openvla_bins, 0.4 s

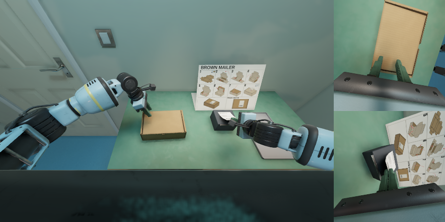R 352 47 602, 2 -16 99, 0 -99 -16, 0. L -97 3 631, 34 60 73, 6 76 -65, 36. Base. Head 0 50. Camera 619, 0 -65 -76

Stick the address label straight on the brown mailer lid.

127 94 119 90 126 128 1 128 128 128 128 128 128 84 128 128 128 128 128
